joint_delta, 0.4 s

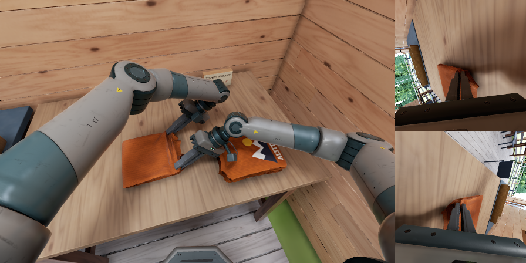R joints 55 33 -79 109 -89 50 -134, 458 56 838, -20 74 -65, -17 62 76, 6. L joints 83 -9 -123 52 92 -109 -104, 618 98 838, -20 74 -65, 17 -62 -76, 4. Torso joints 721. Base. Camera 133 -4 1440, 63 -1 -78, -2 -100 0

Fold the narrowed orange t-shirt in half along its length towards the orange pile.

R495500501496503497490500 L497497497496496500496496 B500500500
